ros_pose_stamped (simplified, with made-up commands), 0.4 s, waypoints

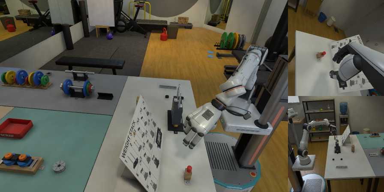R 495 560 170, 18 -16 -97, 69 72 1, 45, tips 21 33 177, 34 99 178, 9 99 178, -14 57 94, -31 56 85. Base. Camera 690 1161 807, 7 -83 -56, -99 -10 3
pose: {position: {x: 0.4951, y: 0.5603, z: 0.1697}, orientation: {x: 0.369, y: 0.922, z: -0.040, w: 0.112}}
gripper: {position: 0.0447}
thumb: {thumb_x: 0.0214, thumb_y: 0.0332, thumb_z: 0.1765}
index: {index_x: 0.0336, index_y: 0.0993, index_z: 0.1783}
middle: {middle_x: 0.0089, middle_y: 0.0991, middle_z: 0.1776}
ring: {ring_x: -0.0139, ring_y: 0.0570, ring_z: 0.0938}
little: {little_x: -0.0306, little_y: 0.0557, little_z: 0.0849}
base: {forward: 0.0000, left: 0.0000, turn_left: 0.000}

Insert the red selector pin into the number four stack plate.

pose: {position: {x: 0.5219, y: 0.6356, z: 0.1474}, orientation: {x: 0.262, y: 0.956, z: -0.034, w: 0.126}}
thumb: {thumb_x: 0.0214, thumb_y: 0.0329, thumb_z: 0.1766}
index: {index_x: 0.0340, index_y: 0.0991, index_z: 0.1781}
middle: {middle_x: 0.0089, middle_y: 0.0993, middle_z: 0.1777}
ring: {ring_x: -0.0137, ring_y: 0.0573, ring_z: 0.0935}
little: {little_x: -0.0303, little_y: 0.0557, little_z: 0.0849}
base: {forward: 0.0002, left: -0.0001, turn_left: 0.000}
